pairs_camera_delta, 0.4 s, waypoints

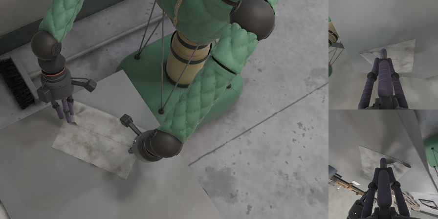R -279 16 1482, 9 74 67, -43 -58 69, 23. L -76 114 1462, -33 15 93, -30 92 -26, 21. Camera 2252, 12 -42 -90

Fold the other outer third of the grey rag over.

R: position x=-7 y=+7 z=-16 rotation rx=-0.2 ry=-21.5 rz=-10.2 | L: position x=-2 y=+8 z=-17 rotation rx=-14.5 ry=+8.9 rz=+18.0 grip=+3
